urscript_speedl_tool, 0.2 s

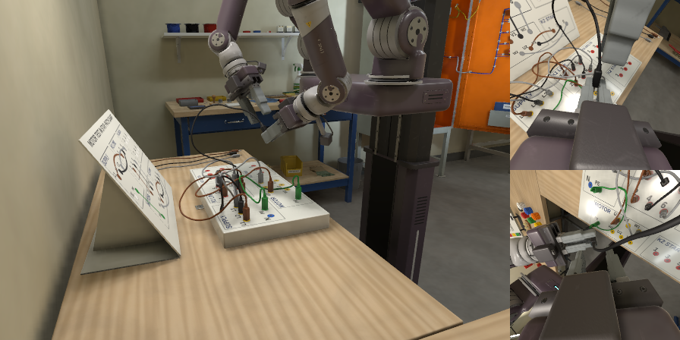R 8 140 907, 43 82 -38, -62 57 54, 40. L 33 192 870, -62 59 52, 64 -1 77, 12. Base. Camera 1210, -1 31 95, 100 3 0

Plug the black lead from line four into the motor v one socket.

speedl(in_tool([0.019, -0.001, 0.046, -0.04, 0.00, 0.00]), a=5) # right
rq_move(147) # right
speedl(in_tool([0.000, 0.000, 0.000, 0.00, 0.00, 0.00]), a=5) # left
rq_move(254) # left
set_base([0.000, 0.000, 0.00])
